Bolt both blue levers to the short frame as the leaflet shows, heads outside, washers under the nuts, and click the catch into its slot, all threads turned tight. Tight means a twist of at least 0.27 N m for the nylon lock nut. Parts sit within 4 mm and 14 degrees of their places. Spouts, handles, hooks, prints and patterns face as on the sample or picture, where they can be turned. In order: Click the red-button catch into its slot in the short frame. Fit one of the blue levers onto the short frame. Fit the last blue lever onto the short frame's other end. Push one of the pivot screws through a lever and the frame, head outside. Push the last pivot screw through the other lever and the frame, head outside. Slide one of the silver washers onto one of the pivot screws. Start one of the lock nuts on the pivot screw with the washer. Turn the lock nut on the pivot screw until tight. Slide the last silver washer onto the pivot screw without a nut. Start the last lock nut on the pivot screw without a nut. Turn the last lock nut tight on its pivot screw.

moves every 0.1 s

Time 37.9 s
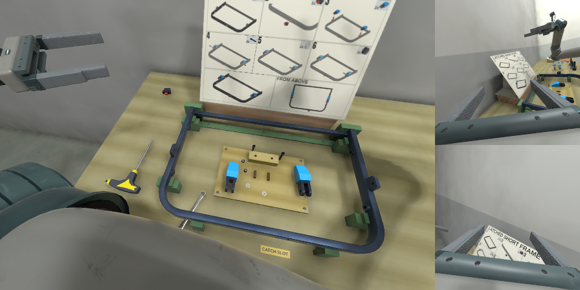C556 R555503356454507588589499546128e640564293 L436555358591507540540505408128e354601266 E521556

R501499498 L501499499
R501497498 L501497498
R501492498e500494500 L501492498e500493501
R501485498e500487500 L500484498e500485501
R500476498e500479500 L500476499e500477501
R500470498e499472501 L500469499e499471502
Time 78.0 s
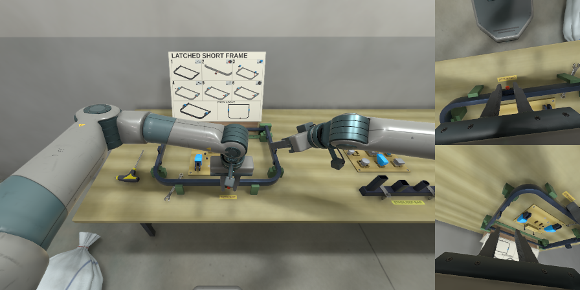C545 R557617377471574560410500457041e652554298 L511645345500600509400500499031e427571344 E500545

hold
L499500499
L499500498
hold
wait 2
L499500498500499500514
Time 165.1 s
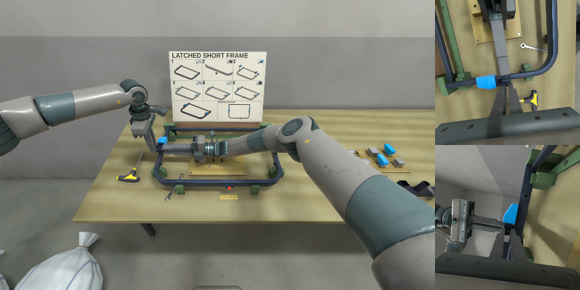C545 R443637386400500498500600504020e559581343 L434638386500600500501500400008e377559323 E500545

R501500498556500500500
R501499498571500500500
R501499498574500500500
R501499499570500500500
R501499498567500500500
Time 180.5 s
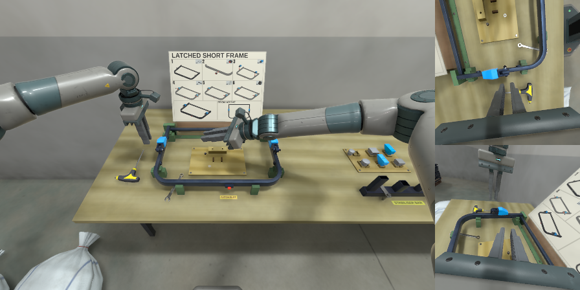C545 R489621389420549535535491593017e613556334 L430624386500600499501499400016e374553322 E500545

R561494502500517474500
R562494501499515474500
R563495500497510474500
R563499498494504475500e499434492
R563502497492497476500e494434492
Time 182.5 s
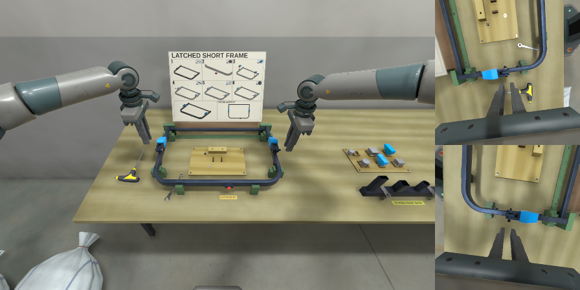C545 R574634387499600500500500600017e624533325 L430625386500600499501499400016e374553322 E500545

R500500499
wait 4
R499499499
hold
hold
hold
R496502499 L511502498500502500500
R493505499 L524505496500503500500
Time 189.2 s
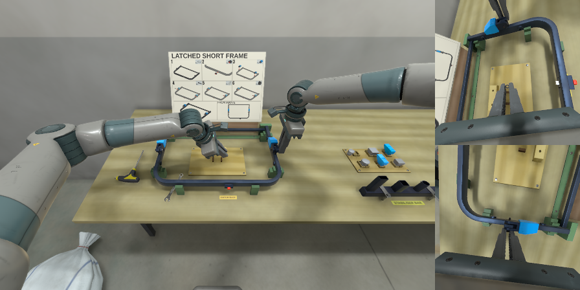C545 R568639387500600500499500600008e620535329 L510641385544583533518528406010e400581333 E500545

L526482506512485475500
L526482506512485475500
L525482506511486475500
L526485505508491475500e506548477
L527489503505498476500e505538480
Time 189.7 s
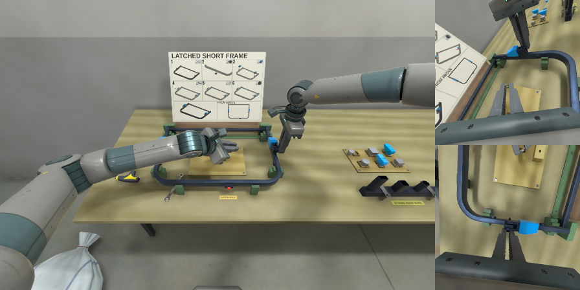C545 R568639387500600500499500600008e620535329 L521633388561557555548529417010e400601324 E500545

L529496501502508477500e501519489
L529500498499515478500e499500500
L527502497498518479500e499480512
L525502497497519481500e504461525
L522501498497517483500
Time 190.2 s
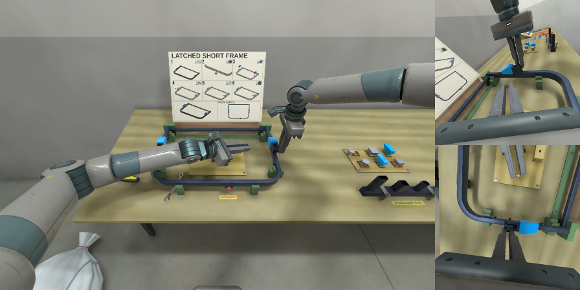C545 R568638387500600500499500600008e620535329 L533633388582537544541516410010e400601324 E500545

L518500501497515485500
L515499502498513486500e533437538
L514499501498514486500e539454529
L518501497497517485500
L523501495497519483500
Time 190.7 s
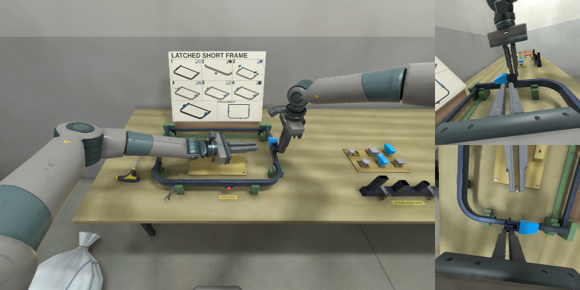C545 R567638387500600500499500600008e620535329 L542634388597515521520504402010e413580338 E500545

L525503494497518485500
L525504494498514488500
L520504495499508493500
L514503497
L507502498
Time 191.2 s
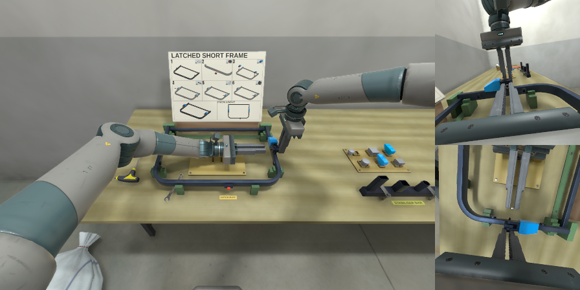C545 R567638387500600500499500600008e620535329 L551636387600500502502500400010e432585340 E500545

hold
hold
hold
hold
L501498499
L503499499
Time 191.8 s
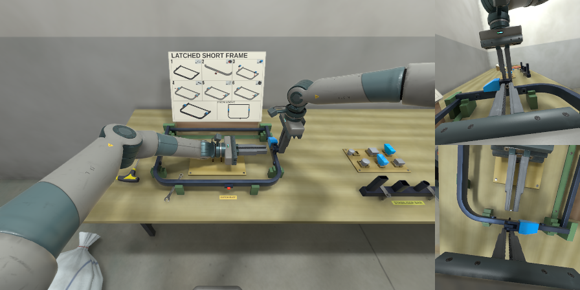C545 R567638387500600500499500600008e620535329 L552637387600500502502500400010e433586340 E500545

L505499499
L506500499500501500500
L506499499
L506500499
L505499499
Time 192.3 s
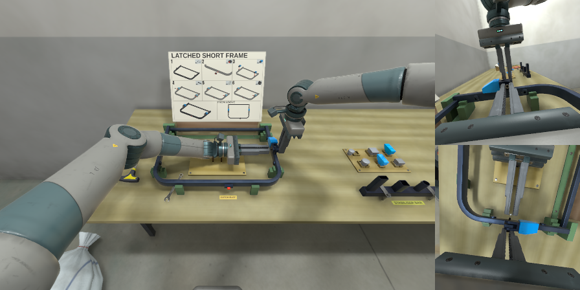C545 R567638387500600500499500600008e620535329 L555637387600500501501500400010e436586340 E500545

L506499498
L506498499
L506499499
L506499499
L505499499
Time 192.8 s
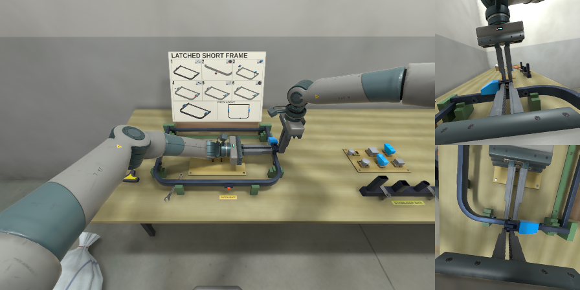C545 R567638387500600500499500600008e620535329 L558637387600500501501500400010e439587340 E500545

hold
L499498499
hold
hold
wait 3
R499499499500500500510 L499499498500500500506
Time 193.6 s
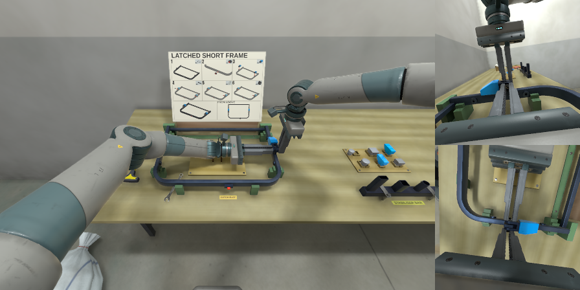C545 R567638387500600500499500600008e620535329 L559637387600500501501500400010e440587340 E500545

R499499499500500500507 L499499498500500499500
hold
L497499499
L493499499
L485498500501499502500
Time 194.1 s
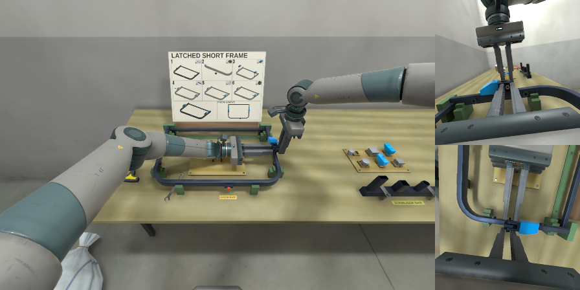C545 R567639387500600500499500600015e620535329 L558637387600499501501500400016e439587340 E500545

R498499499 L477497501501497504500
L469495505503492509500
R498498498500500500485 L464494508504488514500
L460493510506484519500
L458492511506482522500
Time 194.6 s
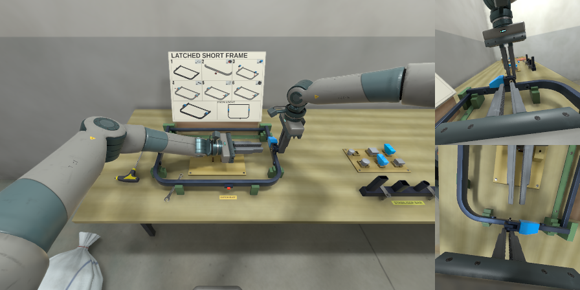C545 R567639387500600500499500600008e620535329 L546636390598514514514505401016e421579340 E500545

L457491510506482523500
L457492509506482523500
L457493509506483524500e456526476
L455494510505484524500
L456494511503487525500
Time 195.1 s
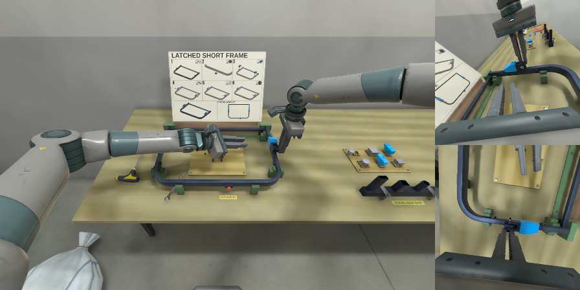C545 R568638387500600500499500600008e620535329 L528633394581543540534522408016e399583332 E500545

L459500509499493525500
L462506506495500526500
L464512503491505527500
L464514502488507528500
L463513501487507528500
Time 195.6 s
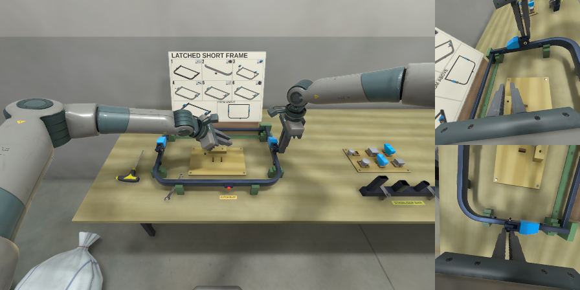C545 R567638387500600500499500600008e620535329 L512636397559572537526527407016e400560337 E500545

L464512500486508528500
L464512499486508528500
L464511499486508528500
L464511498486508527500
L465510498487508526500
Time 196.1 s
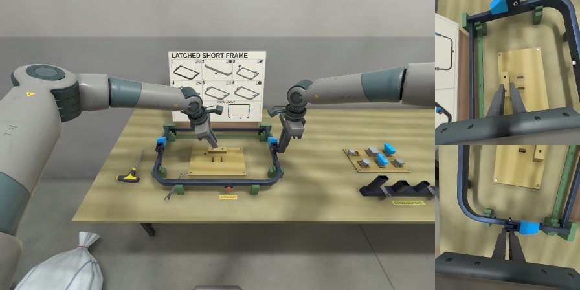C545 R567638387500600500499500600008e620535329 L497641398527595515506514401016e413547342 E500545

L467513498487508524500
L472513499490506520500
L481514499493504514500
L488511499497502509500
L494506499499501504500
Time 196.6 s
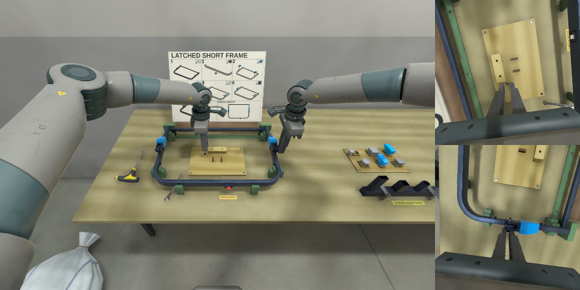C545 R567638387500600500499500600008e620535329 L486647398502600500496500400016e425548345 E500545

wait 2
L499499499
hold
L499500499
L499503499
L499507500500501500500
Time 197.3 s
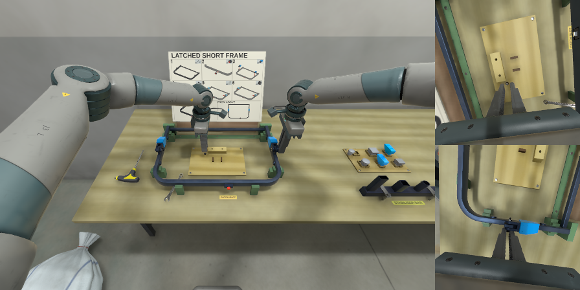C545 R567638387500600500499500600008e620535329 L486648398501600500495500400016e426549345 E500545

L499514500
L499518500501502500500
L499520499
L499517499
L499511499
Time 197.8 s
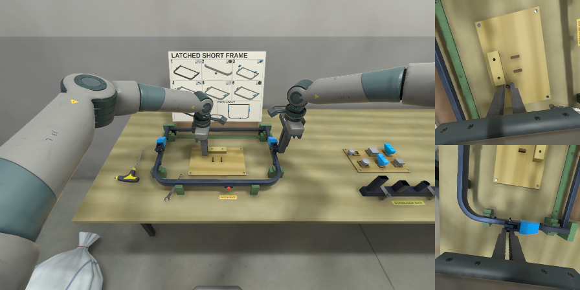C545 R567638387500600500499500600008e620535329 L486656398500600500493500400016e427554345 E500545

L499506499500500500500
hold
hold
hold
L499499499500500500484
hold
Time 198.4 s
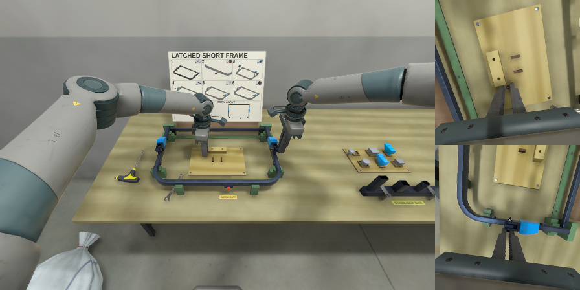C545 R567638387500600500499500600008e620535329 L486657398500600500493500400016e428555345 E500545

hold
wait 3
L499494499
L500488499
L504479499502498498500
L509474498504496494500
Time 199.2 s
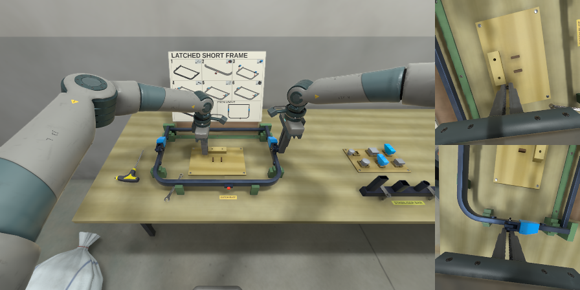C545 R567638387500600500499500600008e620535329 L486654398501600500494500400009e427553345 E500545

L519473497507492488500
L531473497510488483500
L535478496512485480500e476488495
L537480497513484477500
L538480497513484476500
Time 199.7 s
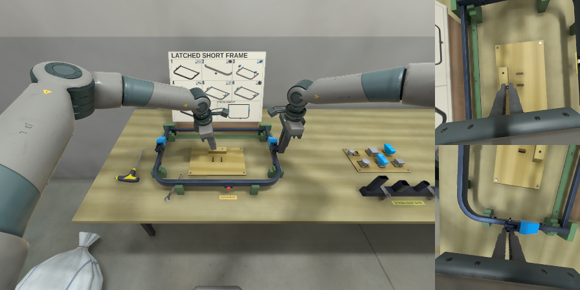C545 R567638387500600500499500600008e620535329 L498644398521596517513515402009e417546343 E500545

L537479497513484476500
L538478497513484476500
L538479495513485476500
L538481494511488475500
L536484494509492475500
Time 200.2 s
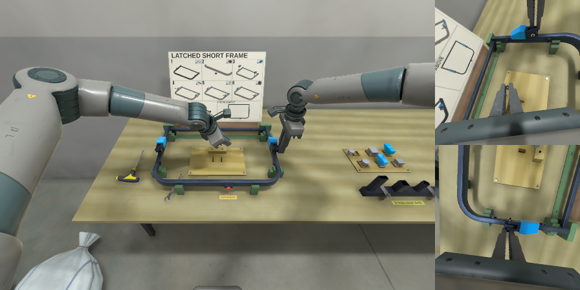C545 R567638387500600500499500600008e620535329 L514636397545579541540523412009e410550341 E500545

L534489494506500474500
L533495493504507474500e486547491
L531499491502513473500
L531501489501517473500
L530500489500518473500
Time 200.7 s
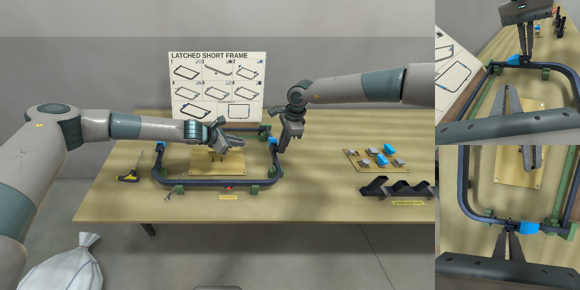C545 R567638387500600500499500600008e620535329 L528634394571557541541514410009e404569338 E500545

L529500489500518474500
L528499489500518474500
L528498488500518474500e538516508
L527498487500518474500e543529505
L527499486500517475500e547539501
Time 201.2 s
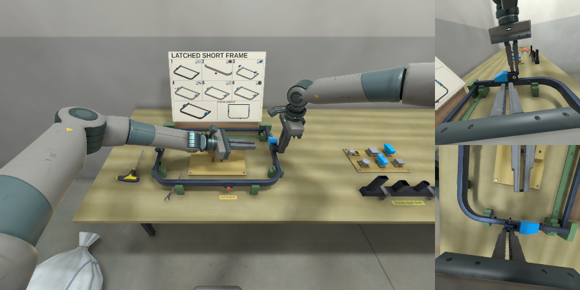C545 R567638387500600500499500600008e620535329 L540634390595525518518502402009e416574340 E500545

L526501488500514479500
L524503490500510484500
L519503494
L514502496501502496500
hold
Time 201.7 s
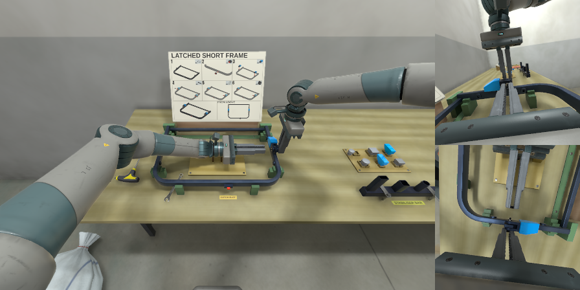C545 R567638387500600500499500600008e620535329 L550636387600501502502499400009e431586340 E500545

L503499499
hold
hold
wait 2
L501499499
L502499499
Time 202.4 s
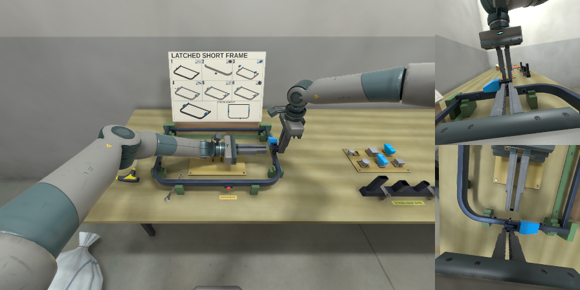C545 R567638387500600500499500600008e620535329 L552636387600500502502500400009e432586340 E500545

L504499499
L505499498
L506499498
L506499499
L506499499
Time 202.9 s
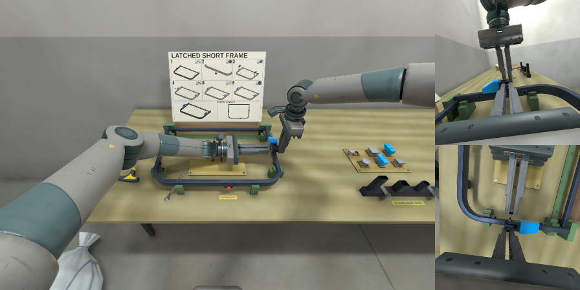C545 R567638387500600500499500600008e620535329 L555637387600500502502500400009e435587340 E500545

L505499499
L505499499
L505499499
L505498499
L505499498
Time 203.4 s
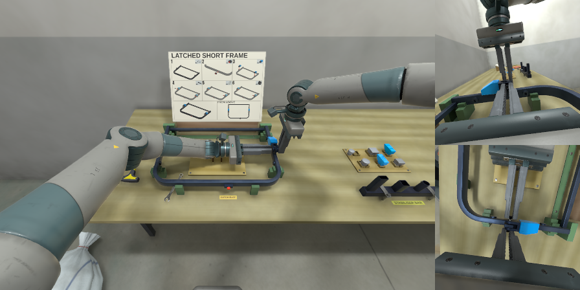C545 R567638387500600500499500600008e620535329 L557637387600500502502500400009e437587340 E500545

hold
L501498499500500499500
R499499499500500500500 L499498499500500500500
hold
hold
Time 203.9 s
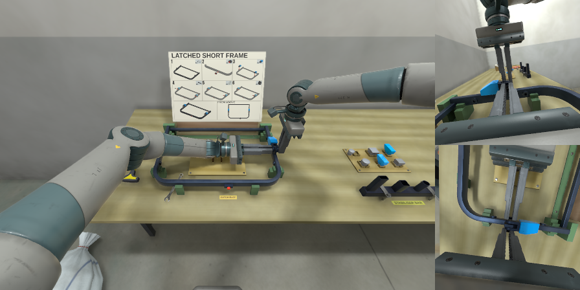C545 R567638387500600500498500600008e620535329 L558637387600500501501500400009e438587340 E500545

hold
hold
hold
L499498499505499499500
L500498499519500499500
L500498499533500499500
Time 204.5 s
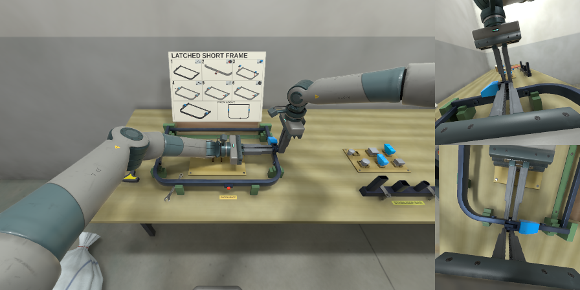C545 R567638387500600500498500600008e620535329 L558637387600500501501511401009e438587340 E500545

L501498499544500499500
L501499499548499499500
L501498499549499499500
L500498499548499500500
L500498499548500500500
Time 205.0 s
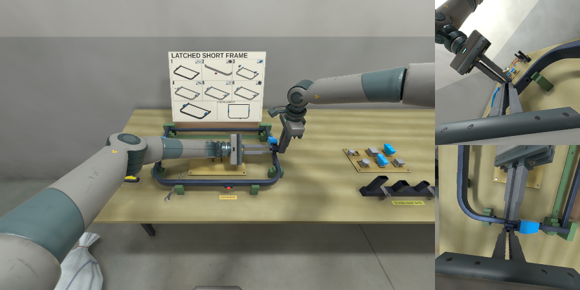C545 R568638387500600500498500600008e620535329 L558637387600500501500572431009e436591338 E500545

L500498499549500500500
L500498499549500500500
L500498499549499499500
L499498499544499499500
L499498499530499499500
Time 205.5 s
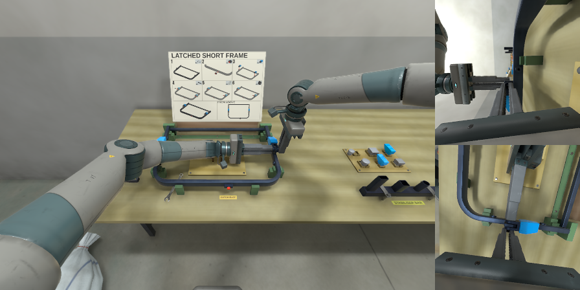C545 R568638387500600500498500600008e620535329 L558637387600500501500600492009e435595336 E500545

hold
hold
L500499499501500500500
hold
hold
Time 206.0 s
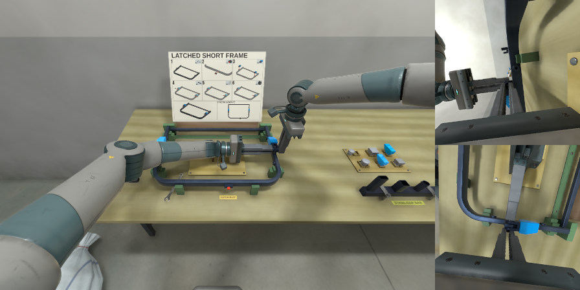C545 R568639387500600500498500600008e620535329 L558637387600500500500600500009e435596336 E500545

L500498499475499500510
L500498499450499500507
L500498499431499500500
R499498499 L499499499426500500500
L499498499425500500500
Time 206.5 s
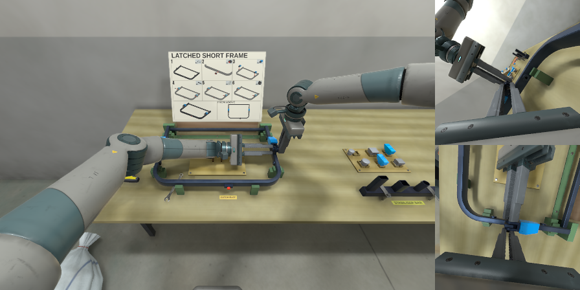C545 R567639387500600500499500600008e620535329 L558637387600500501500578438016e436592338 E500545

L498499499424500500500
L499498499424499500500
L499499499424499500500
L499499499424500500500
L499499499424500499500
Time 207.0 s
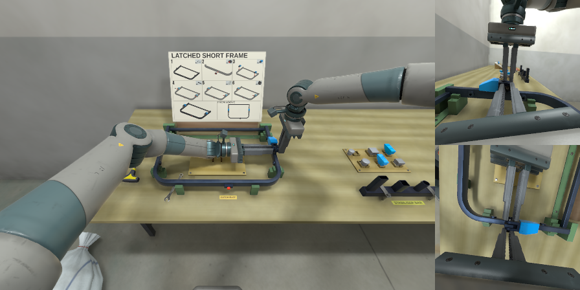C545 R567638387500600500499500600008e620535329 L558637387600500501501467405016e440585341 E500545

L499498499424500500500
L499498498424500500500
L499498499424500500500
L499499499428500500500
L499499499449500500500
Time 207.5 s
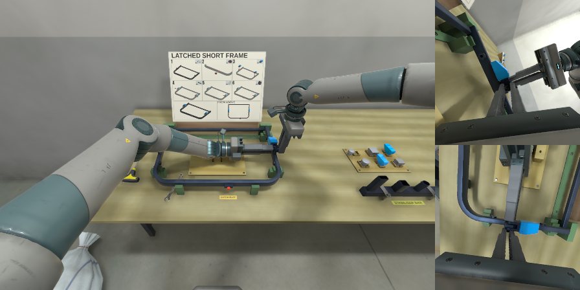C545 R567638387500600500499500600008e620535329 L558637387600500501500401486016e444580342 E500545

L499498499473500500500
hold
hold
hold
L499499499525500500484e496510497
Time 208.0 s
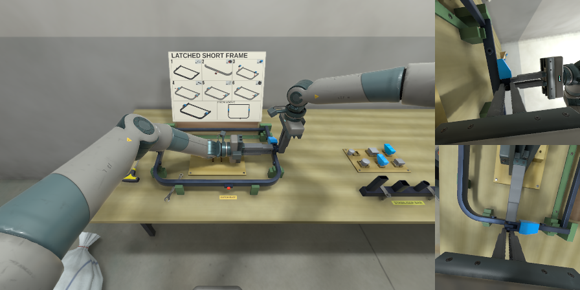C545 R567638387500600500499500600008e620535329 L558637387600500501500400499015e445579342 E500545

L499499499550500500500
L499499499570499500500
L498499499575500500500
L499499498576500500500
L499499499577500500500
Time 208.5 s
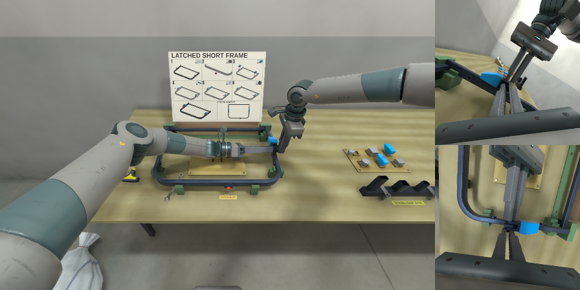C545 R567638387500600500499500600008e620535329 L558637387600500501501446416010e441584341 E500545

L499499499577500500500
L498499499577500500500
L498499499576500500500
L498499499576500500500
L499499499576500500500
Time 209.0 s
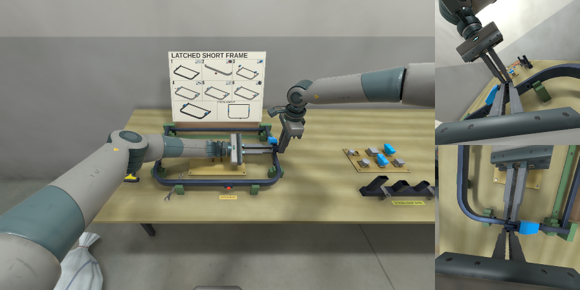C545 R567638387500600500499500600008e620535329 L558637387600500501501552415010e437589339 E500545

L499499499577500500500
L499499499577500500500
L498499499573500500500
L498499499552500500500
L498498499524500500510
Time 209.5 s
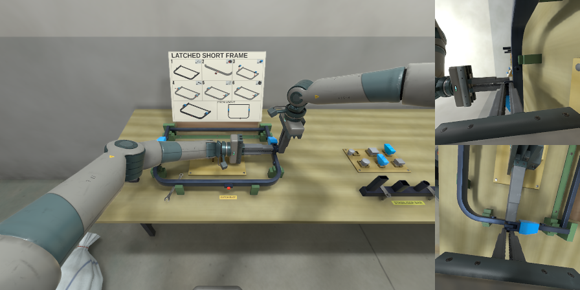C545 R567638387500600500499500600008e620535329 L558637387600500501500600496010e435596336 E500545

L499498499486500500506
L499498499455500500500
L500498498435500500500
L500499498427500500500
L499498498425500500500
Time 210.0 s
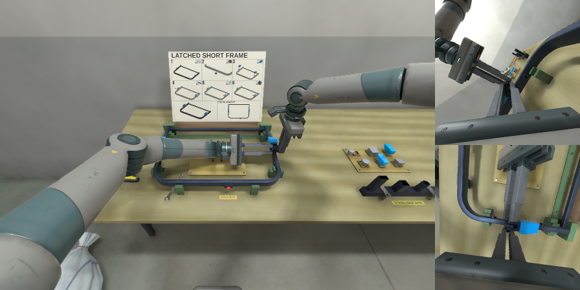C545 R567638387500600500499500600008e620535329 L558637387600500500500573431016e436592338 E500545

L499498499424500500500
L499498499424499500500
L500498499424499500500
L499499499424500500500
L499498499424500499500
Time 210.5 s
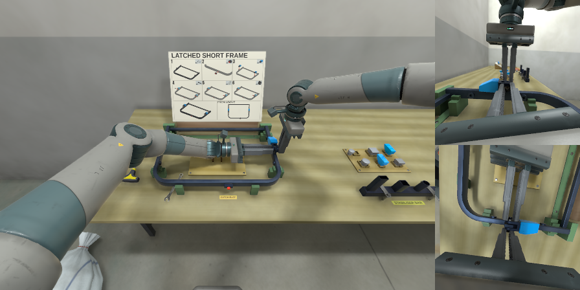C545 R567638387500600500499500600008e620535329 L558637387600500501501470405016e440585341 E500545

L499499499424500500500
L500499498424500500500
L499498499424500500500
L499499499427500500500
L499498499446500500500
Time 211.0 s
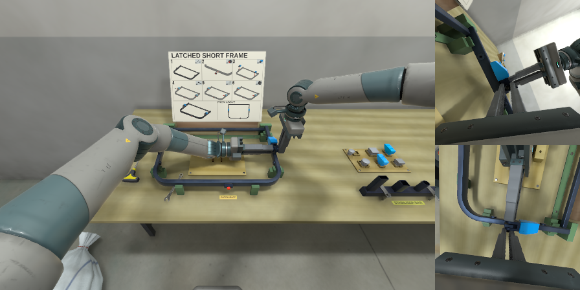C545 R567638387500600500499500600008e620535329 L558637387600500501500403474016e444580342 E500545

L499498499473500500484
L499499499512499500500e497509498
L499499498545500500500
L499499498566500500500
L499499499574500500500
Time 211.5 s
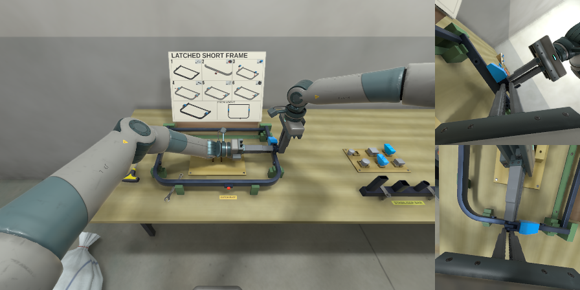C545 R567638387500600500498500600008e620535329 L558637387600500501500414449010e443582342 E500545

L499499499576500500500
L499499499577500500500
L499499499577499500500
L499499499577499500500
L499499498576500500500e493519493
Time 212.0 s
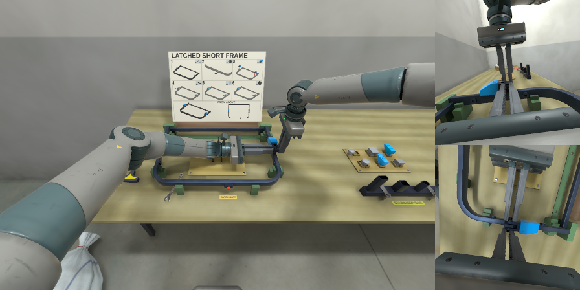C545 R567639387500600500498500600008e620535329 L558637387600500501501508400010e439587340 E500545

L499499499576500500500
L499499499577500500500
L499499499577500500500
L499499499577499500500
L499499499574500500500
